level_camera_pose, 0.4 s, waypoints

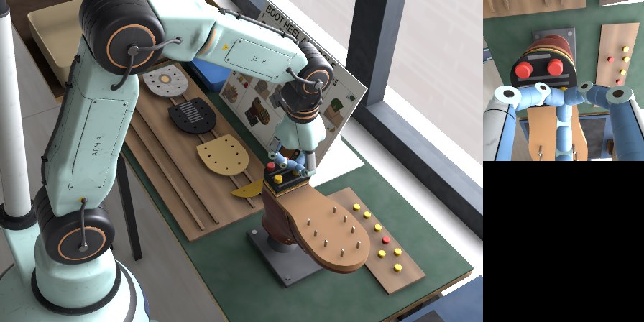R 117 917 870, 0 100 1, 100 0 -9, 0, tips 0 -6 132, 6 3 132, -5 4 132. Base. Camera 1947, 0 72 70, 100 -1 0
R529729467500600501600500491000t500500500i500500500m500500500 B500500500

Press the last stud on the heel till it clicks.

R529733467501600501600499491001t500508496i491495494m509494494 B499500500
